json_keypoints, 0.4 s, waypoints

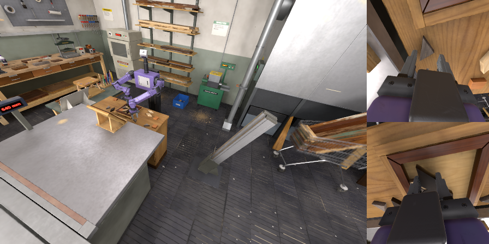R 452 -32 76, 0 0 -100, 1 100 0, 37. L 637 204 59, 0 0 -100, -92 40 0, 50. Base. Camera 1637 1173 1115, -73 -24 -64, -39 92 10
{"right": {"points": [452.4, -31.9, 195.5, 451.9, -60.8, 75.6, 452.6, -3.7, 75.4]}, "left": {"points": [637.1, 204.2, 178.7, 605.1, 217.8, 58.6, 669.4, 189.7, 58.8]}, "base": [0.0, 0.0, 0.000]}

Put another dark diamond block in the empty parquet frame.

{"right": {"points": [451.7, -18.6, 193.4, 452.4, -42.3, 73.4, 452.2, 5.0, 73.4]}, "left": {"points": [636.9, 204.9, 178.6, 605.2, 218.7, 58.4, 669.5, 190.9, 58.7]}}
